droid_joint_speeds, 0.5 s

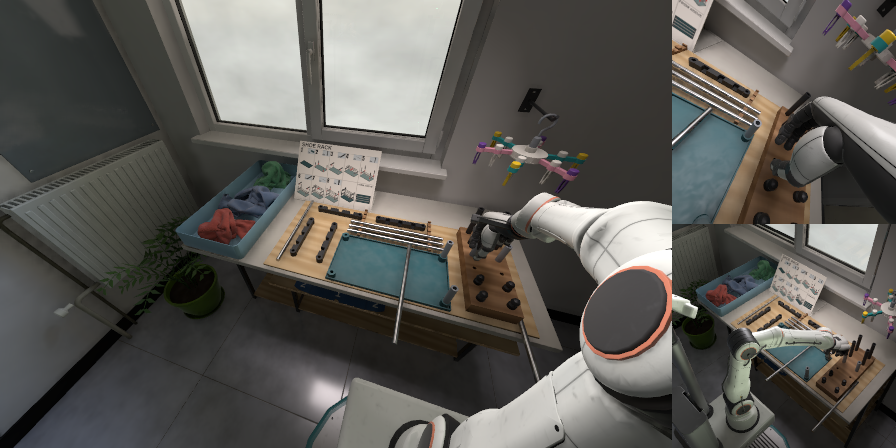R joints 18 4 115 11 29 -33, 617 -123 170, 0 1 -100, 100 -10 0, 28, tips 22 42 176, 34 91 178, 9 92 178, -14 57 93, -31 56 84. Torso joints 458. Base. Camera 21 180 731, 70 22 -68, 29 -96 0

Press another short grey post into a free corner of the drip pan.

[-0.15, 0.14, -0.18, -1.06, 0.05, 1.53, 0.79, 0.000, 0.000, 0.000, 0.000, 0.000, 0.000, 0.000, 0.000, 0.000, 0.000, 0.000, 0.000, 0.000, 0.000, 0.000, 0.000, 0.000, 0.000, 0.000]
